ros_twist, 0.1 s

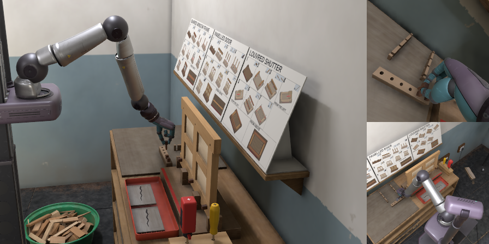R 606 53 878, 4 0 -100, 100 -5 4, 1, tips 15 35 125, 16 58 126, 7 44 66, -9 40 58, -21 41 53. Camera 156 -1708 1653, 27 90 -35, 96 -28 3

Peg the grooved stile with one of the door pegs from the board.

twist: {linear: {x: -0.035, y: -0.210, z: 0.120}, angular: {x: -0.02, y: -0.57, z: -0.05}}
gripper: {position: 0.000}
thumb: {thumb_x: 0.000, thumb_y: 0.000, thumb_z: 0.000}
index: {index_x: 0.000, index_y: 0.000, index_z: 0.000}
middle: {middle_x: 0.000, middle_y: 0.000, middle_z: 0.000}
ring: {ring_x: 0.000, ring_y: 0.000, ring_z: 0.000}
little: {little_x: 0.000, little_y: 0.000, little_z: 0.000}
